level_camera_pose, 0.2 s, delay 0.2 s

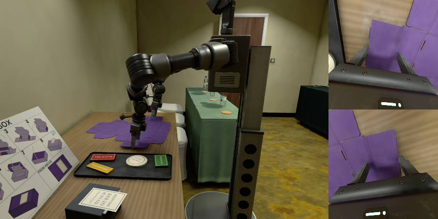R -77 451 1472, -19 98 -4, 17 7 98, 82. L -152 451 1009, -16 98 10, 16 -7 98, 82. Base. Camera 1299, 0 26 97, 100 -1 0
R481613618481598496517507598082 L462613502484598510516493598082 B500500500

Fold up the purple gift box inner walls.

R480601613478594475516529594062 L463601507487594530515472595062
